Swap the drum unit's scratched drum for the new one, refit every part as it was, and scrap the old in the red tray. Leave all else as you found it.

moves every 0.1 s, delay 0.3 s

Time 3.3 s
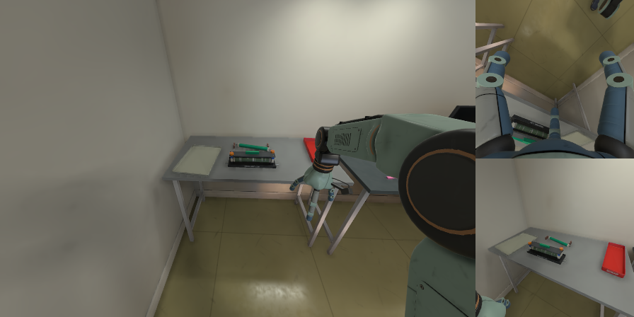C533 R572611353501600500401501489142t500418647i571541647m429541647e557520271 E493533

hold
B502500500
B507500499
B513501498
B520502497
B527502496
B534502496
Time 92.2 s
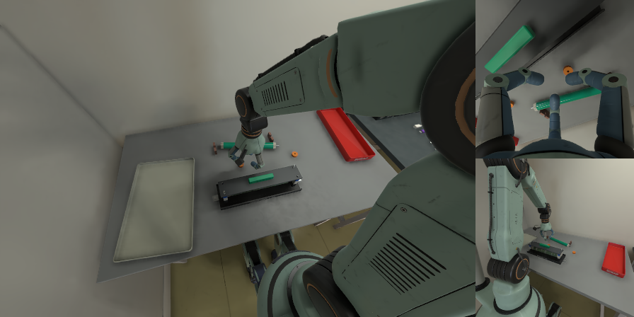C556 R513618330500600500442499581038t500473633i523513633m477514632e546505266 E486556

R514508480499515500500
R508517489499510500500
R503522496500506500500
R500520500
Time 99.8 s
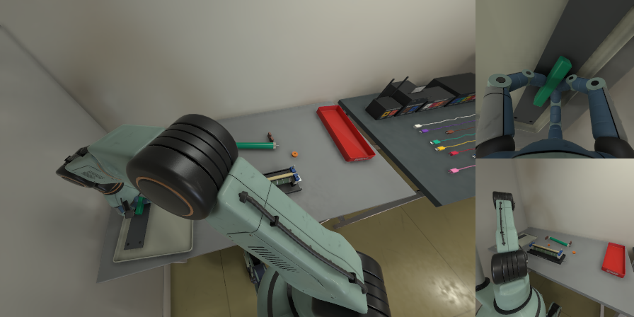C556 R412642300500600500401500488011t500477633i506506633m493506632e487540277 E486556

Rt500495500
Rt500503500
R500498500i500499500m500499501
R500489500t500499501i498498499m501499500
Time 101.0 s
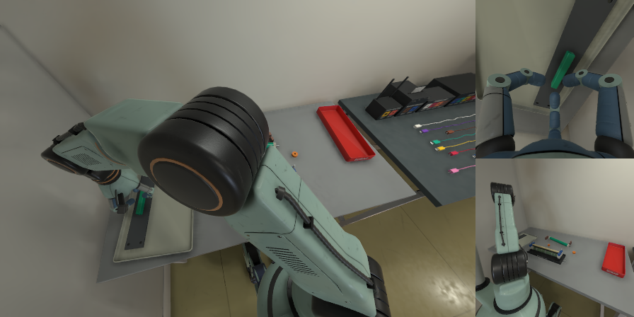C556 R421626301499600500400499503030t500476632i519511632m481511632e495530275 E486556

R549489508499518500500
R550491508500518499500
R550493508500518499500
R551494508500518499500
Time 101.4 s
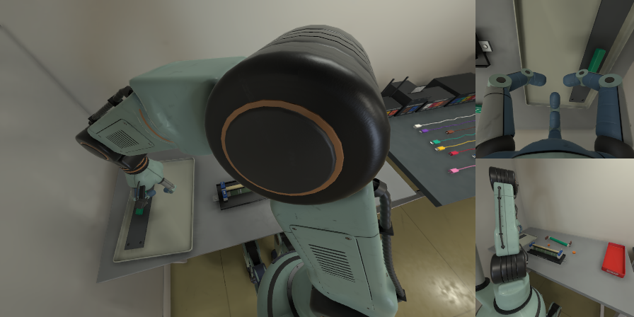C556 R442619304499600500405499530030t500477633i520512632m480512633e512518274 E486556

R551495508500517499500
R550496507500517499500
R549497507500518499500
R550498508500518499500
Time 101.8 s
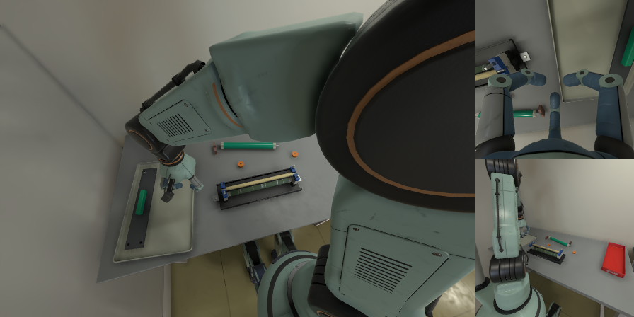C556 R465616307499600500417499555030t500477633i520512632m480512633e529510270 E486556

R552500509500518499500
R550502508500517499500
R550503508500518499500
R549505508500518499500
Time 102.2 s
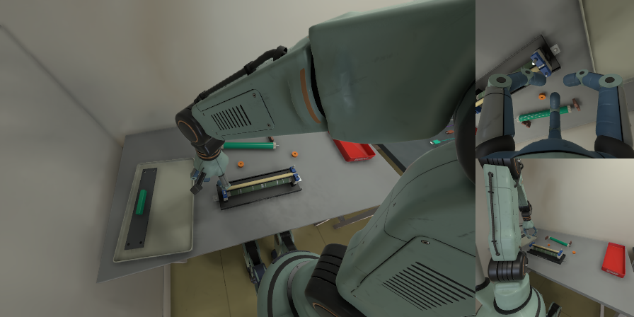C556 R487614310499600500435499576030t500477633i520512632m480512633e543505264 E486556

R549508508500517499500
R544514507500516499500
R536518507500515499500
R523522505500511499500
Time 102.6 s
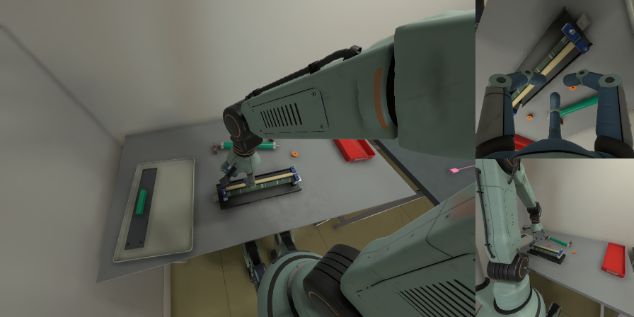C556 R509616313499600500458500591030t500477633i520512632m480512633e551503257 E486556

R509522502500505499500
R502518501500502499500
R500514501
R500508501501500500500
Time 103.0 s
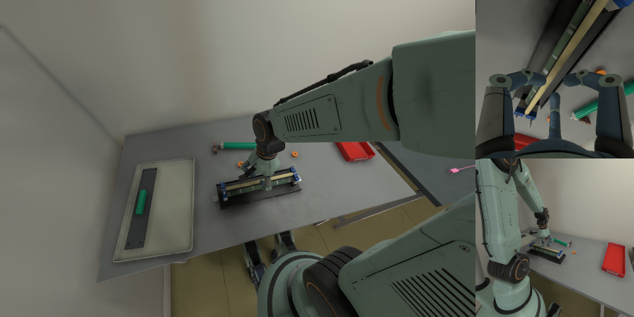C556 R523625315500600499475500597030t500477633i520512632m480512633e550503257 E486556

hold
hold
Rt500505500i496497500m504497500
hold
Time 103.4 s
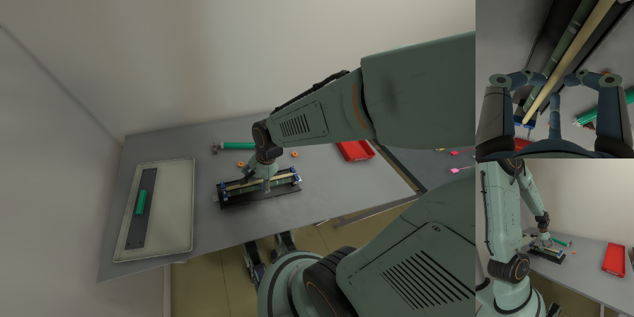C556 R523630316500600500476500597030t500477633i520512632m480512633e548504261 E486556

Rt500505500i496497500m504497500
Rt500499500i496498500m505497500
Ri496498500m505497500
Rt500498499i496498500m505497500
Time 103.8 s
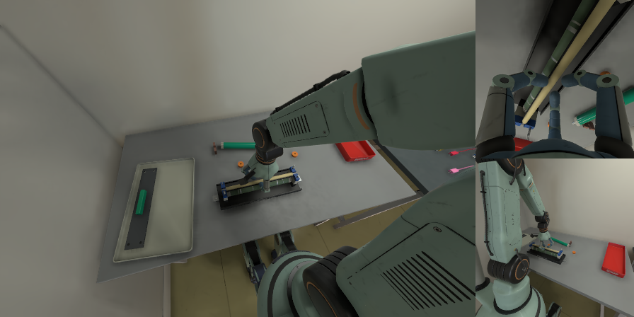C556 R523629316500600500476500597023t500481633i517510633m483510633e548504261 E486556

Ri496497500m505497500
Ri496497500m505497500
Ri496497500m505497500
Ri495498500m505497499
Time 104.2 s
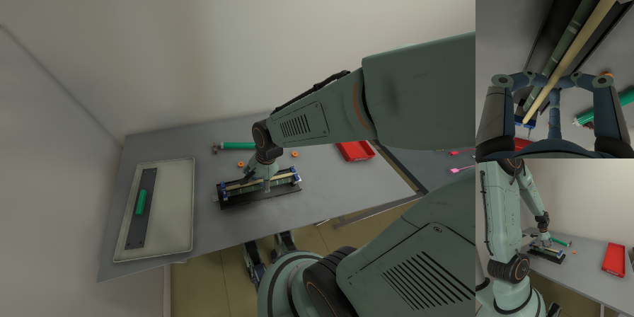C556 R523629316500600500476500597017t500479633i513507633m488507633e548503261 E486556

Ri495498500m505497499
Ri495498499
Rt500503499i498499498m502499498
Rt500506498i495497495m505497495
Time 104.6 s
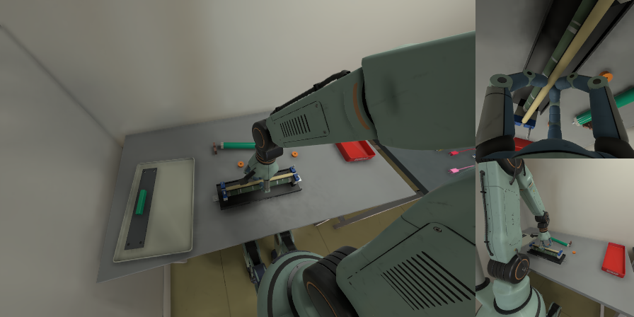C556 R523629316500600500476500597009t500479632i508504633m493504633e548504261 E486556

Rt500508496i492496492m509495492
Ri491495493
Rt500508496m510494492
hold
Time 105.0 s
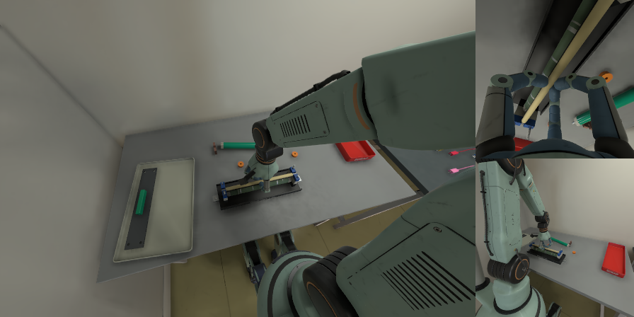C556 R523629316500600500476500597007t500481632i507504632m494504633e548504261 E486556

hold
hold
hold
hold
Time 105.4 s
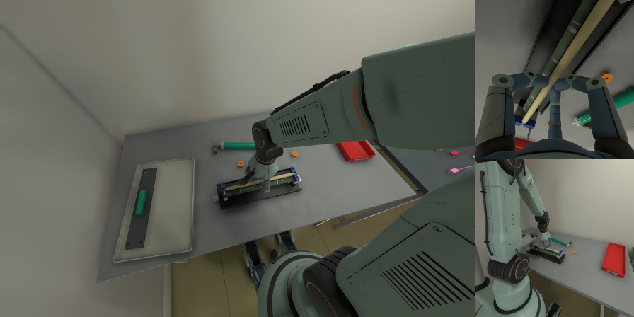C556 R523629316500600500476500597006t500481632i506504632m495504633e548504261 E486556

R500496500
R500490500
R500483500
R500478500
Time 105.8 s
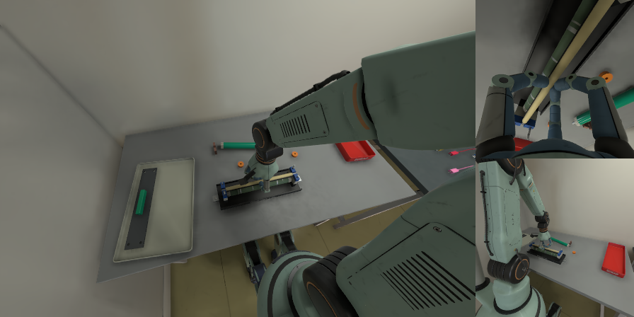C556 R523629316500600500476500597006t500482632i506504632m495504633e548504261 E486556

R500478500
R500481500
R499489500
hold
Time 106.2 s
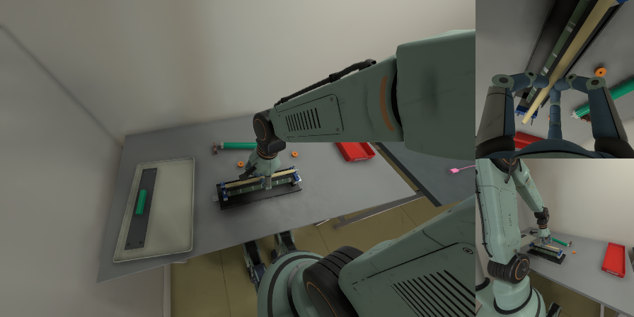C556 R523622316500600500476500597006t500482632i506504632m495504633e550502256 E486556

R500500500
hold
R499499500500499500500
R490496498500495500500
R480494497500490500500
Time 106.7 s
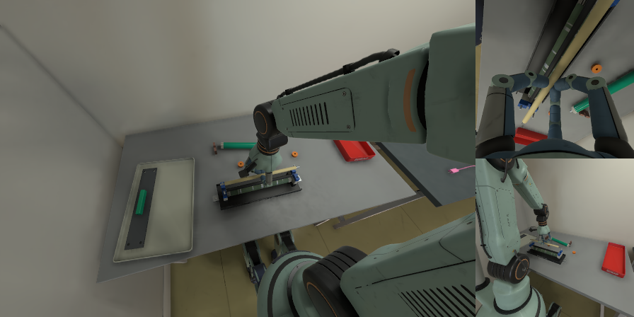C556 R523618316500600500476500597006t500482632i506504632m495504633e552502253 E486556

R471495495500485500500
R465498494500482500500
R463500494499482500500
R462502494499482501500
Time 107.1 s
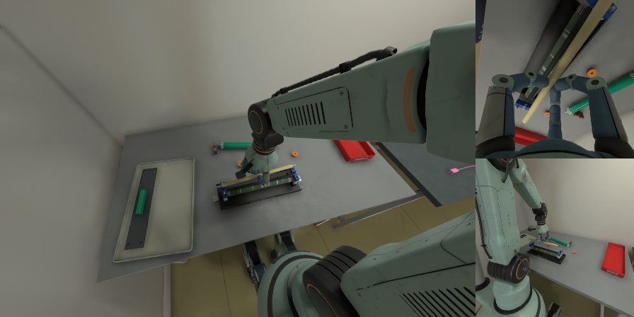C556 R518616315500600500469500595006t500482632i506504632m495504633e552502253 E486556

R462503494500482501500
R462504494500481501500
R463505494500481501500
R463505494500482501500
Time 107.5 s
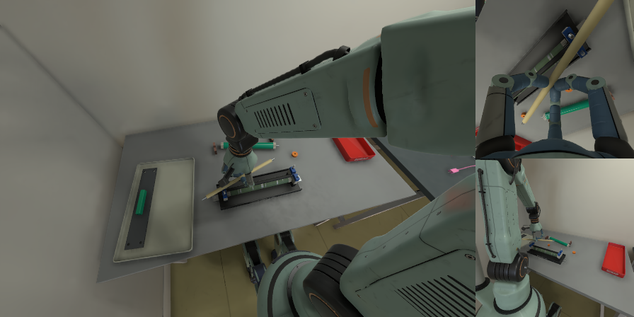C556 R503616313501600500445501583006t500482632i506504632m495504633e549503259 E486556

R464506494500482500500
R463507494500482500500
R463508494500482501500
R463509494500481501500
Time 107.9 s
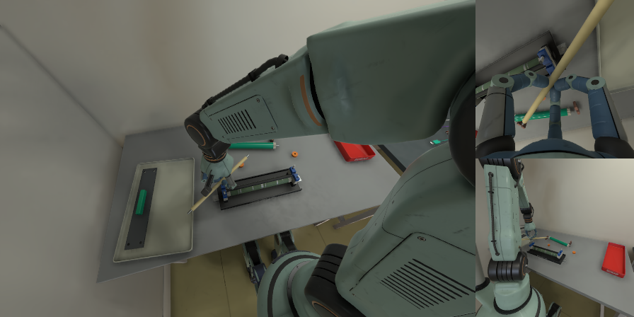C556 R486618310500600500424500565006t500482632i506504632m495504633e542505265 E486556

R464511494500482501500
R464512494500482501500
R466514495500482501500
R467517495500481500500
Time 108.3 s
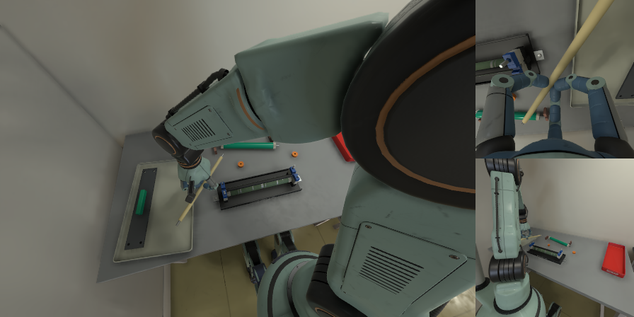C556 R470622308501600500409500541006t500482632i506504632m495504633e531509271 E486556

R469520495500481500500
R473524495500482501500
R481527497500485501500
R489529498500488501500
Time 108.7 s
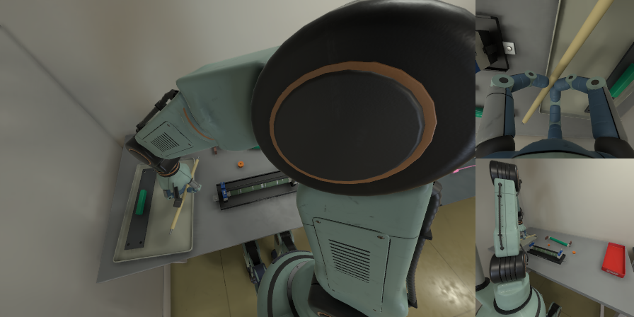C556 R455628306501600500401501514006t500482632i506504632m495504633e518515275 E486556

R496522499500493501500
R500515500
R501507500500500500500
hold
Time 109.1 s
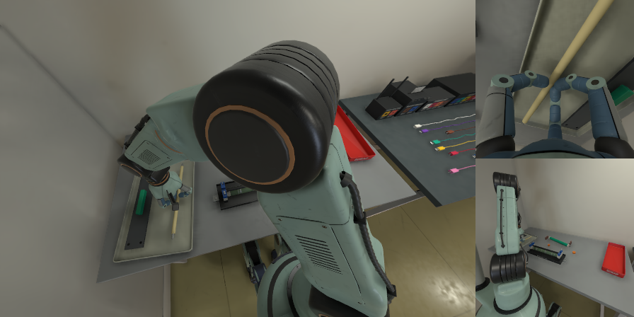C556 R446640304500600500400500490006t500482632i506504632m495504633e508522278 E486556

R500500500
hold
hold
Rt500504498i497497496m503497495
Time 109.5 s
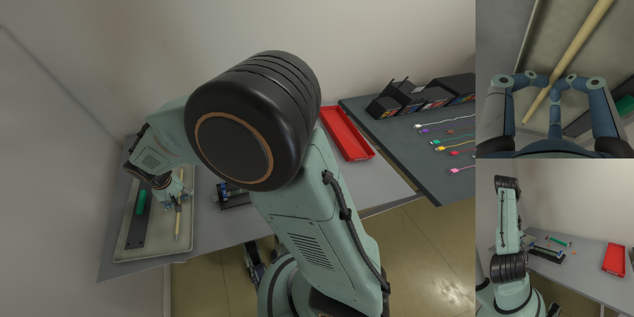C556 R446644304500600500401500488006t500482632i506504632m495504633e506524279 E486556

R500499500t500499500i507503499m493503499
Rt500495501i513507500m486507500
Rt500494501i514507501m486507501
Rm489506501
Rt500498500m495503500
Rm498501500
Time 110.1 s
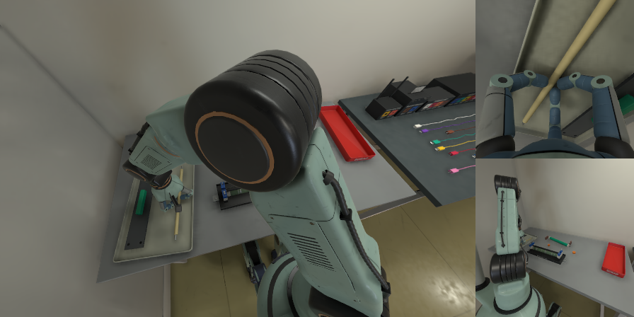C556 R446644304500600500401500488019t500479632i513508631m487508632e506524279 E486556

Rt500501500
hold
hold
R501490500500501500500
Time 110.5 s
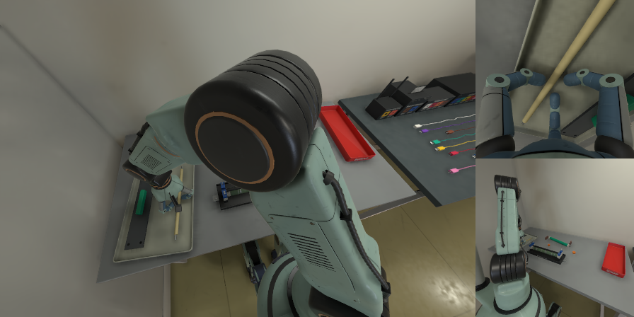C556 R446643304500600500401500488032t500476633i521512633m480512633e506524279 E486556

R502481500500503500500
R504477501500509500500
R506477502500515500500
R510479503500518500500
R514480503500519500500
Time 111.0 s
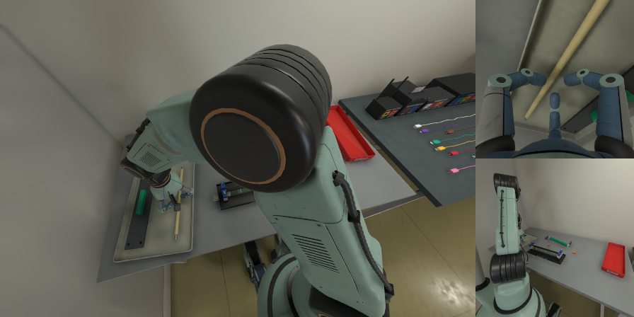C556 R446639304500600500400500490031t500477633i521512633m480512633e509522278 E486556

R516481504500520500500
R518484505499519499500
R519486505499519500500
R520487505500519500500
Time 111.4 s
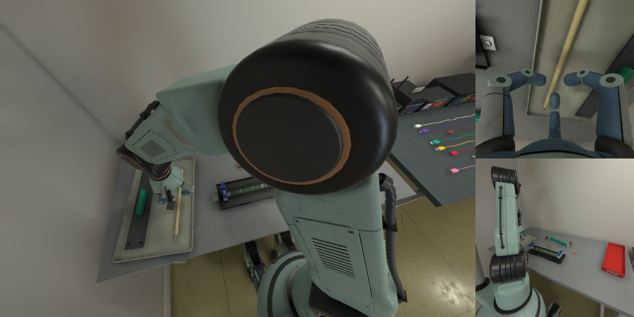C556 R450630305500600500401500516031t500477633i521512633m480512633e516517275 E486556

R521488506500519499500
R521489506500519499500
R521490506500519500500
R521491505500518500500
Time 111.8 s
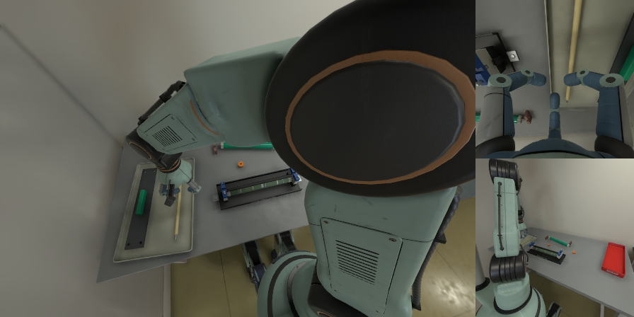C556 R458623307499600500410500544031t500477633i521512633m480512633e523512273 E486556

R522492506500518499500
R522492506500519499500
R523492506500520500500
R523493506500519500500
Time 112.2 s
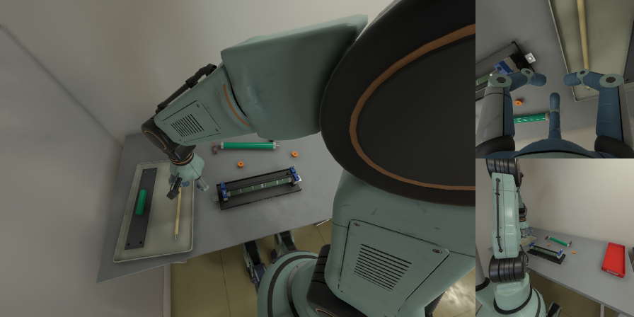C556 R468619310500600500426500568031t500477633i521512633m480512633e531509271 E486556

R523494506500518499500
R523496506500518499500
R522499506500518500500
R518501505500516500500
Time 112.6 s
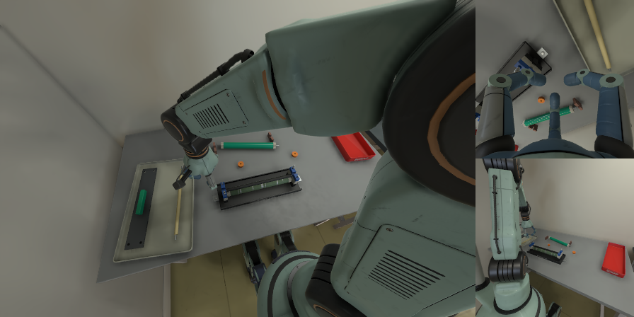C556 R478615312499600500449500586031t500477633i521512633m480512633e538507268 E486556

R511502503500510499500
hold
R500500500500500500500
hold
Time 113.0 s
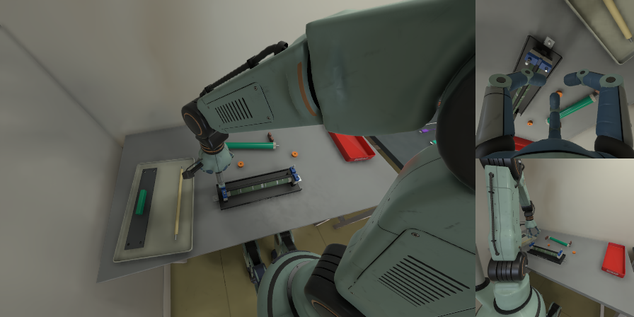C556 R487615315500600500474500597031t500477633i521512633m480512633e542505265 E486556

hold
Rt500490505i491495503m509495503
Rt500465511
Rt500466510i491495503m509495503
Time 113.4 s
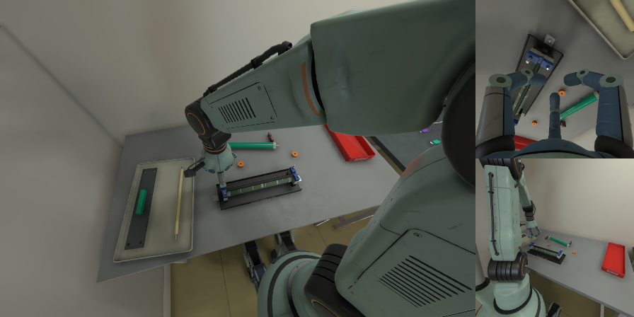C556 R488615315500600500476500597031t500477633i521512633m480512633e543505265 E486556

Rt500471506i491495502m509494502
Rt500485502i491494501m509494501
Ri491494501m509494501
Ri490494500m509495500
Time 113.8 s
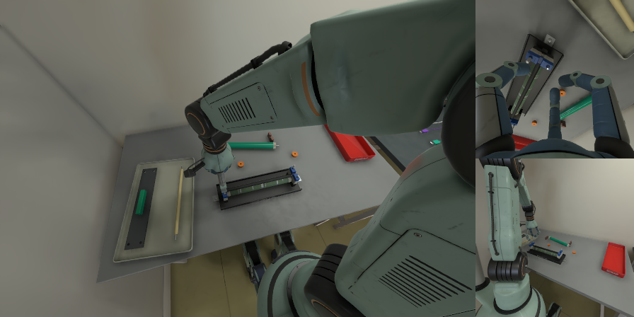C556 R488615315500600500476500597040t500446644i513507636m488507636e543505265 E486556

Rt500498501i493497502m506497502
Rt500496501i496499503m504500503
Rt500494501i499501504m502501504
Ri499502503m501502503
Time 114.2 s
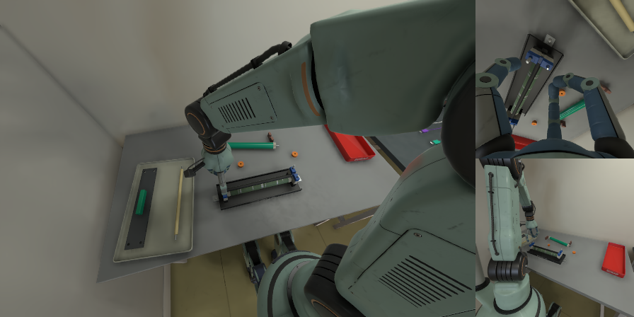C556 R488615315500600500476500597036t500435645i506502640m494501640e543505265 E486556

hold
R500502500t500498500
R500510500t500497500
R500518500
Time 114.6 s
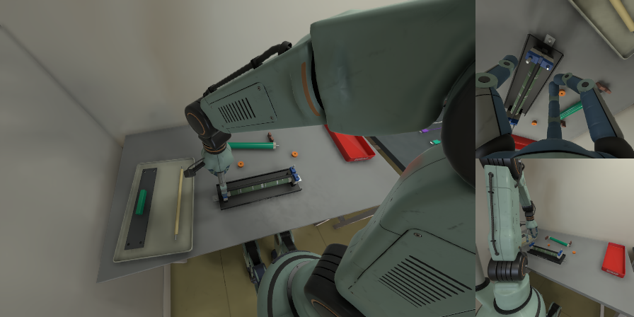C556 R488615315500600500476500597042t500429647i507503646m493503646e543505265 E486556

R500523500t500497500
R500523500
R501518498
R501510496
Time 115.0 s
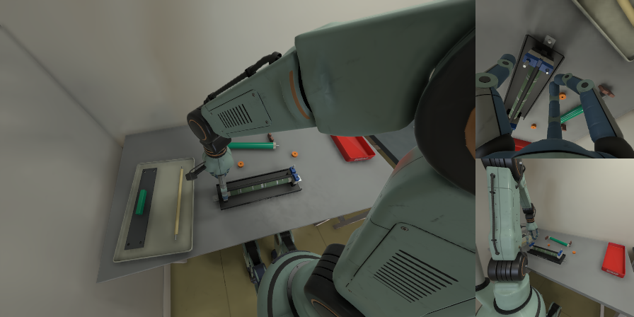C556 R488620315500600500476500597044t500426647i507504646m493503646e541506267 E486556

hold
R500501499
hold
hold
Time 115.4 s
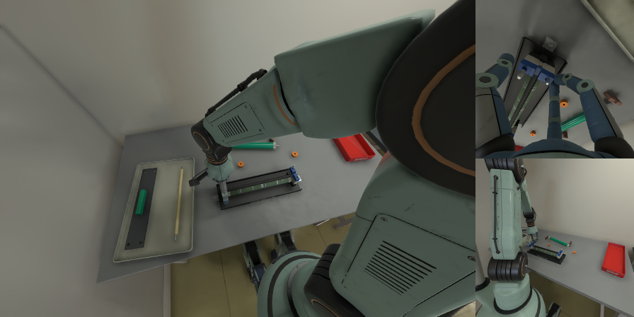C556 R488627314500600500476500597045t500424646i507504646m493504646e538507270 E486556

Rt500508501
Rt500510502
Rt500510502
Rt500508501
Rt500507500
Rt500508500
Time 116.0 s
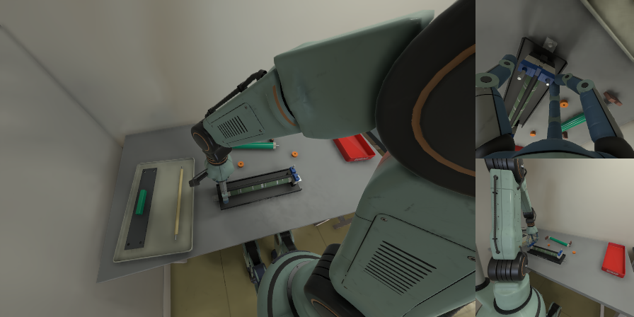C556 R488627314500600500476500597041t500430647i507504646m493504646e538507270 E486556

Rt500509500m503498498
Rt500511500i498497498m504496497
Rt500513501i497495497m505495497
Rt500513500i496493496m504494497
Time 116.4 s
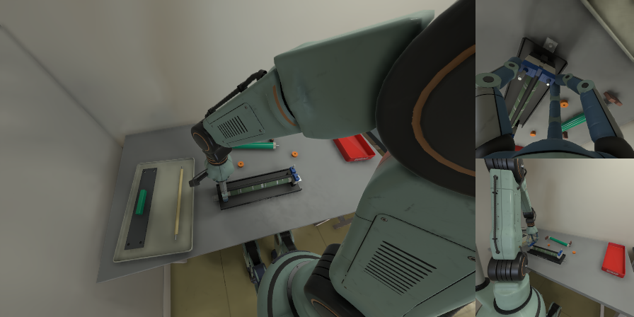C556 R488627314500600500476500597038t500436648i507505646m493505646e538507270 E486556

Rt500514500i496492496m504493497
hold
R500499501
R500494501
R500488500
R500481500
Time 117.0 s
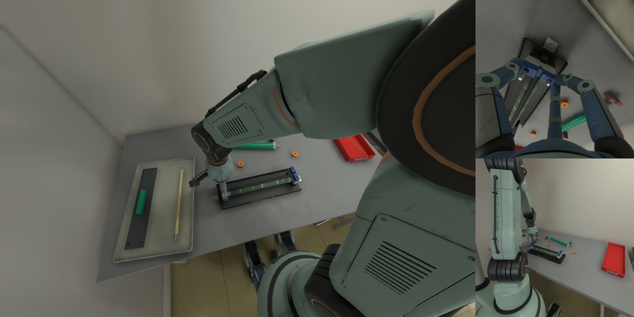C556 R488627314500600500476500597037t500438647i507505646m493505646e538507270 E486556

R500478501
R500478500
R499480500
R500489500
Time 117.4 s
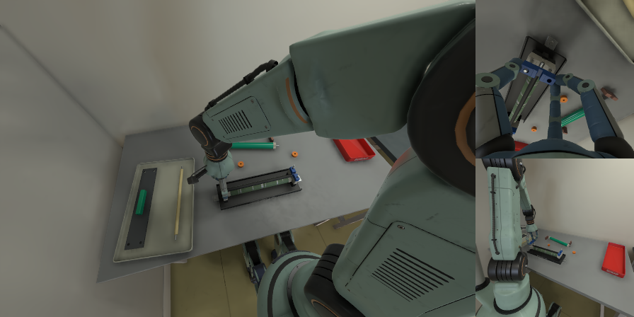C556 R489621314500600500476500597037t500438647i507505646m493505646e540506267 E486556

R500496500
hold
hold
R501499508
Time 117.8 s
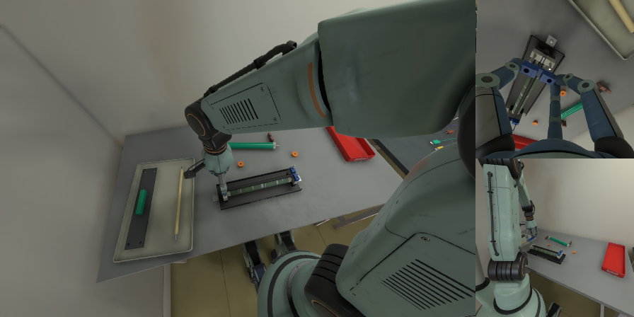C556 R489614314500600500476500597037t500438647i507505646m494505646e543505264 E486556

R501499518
R502505530
R503514538500501500500
R503522542
R503528542
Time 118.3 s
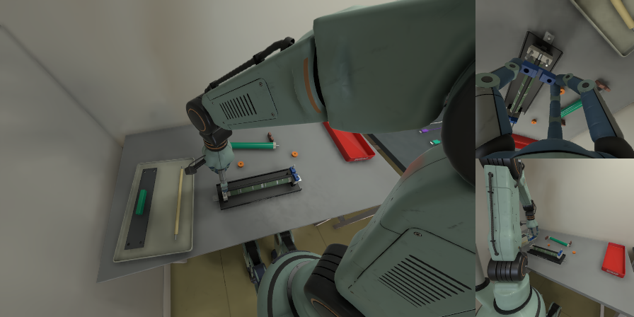C556 R489614317500600500476500597037t500438647i507505646m494505646e542505266 E486556

R503534538
R502536531
R502535522
R501531512
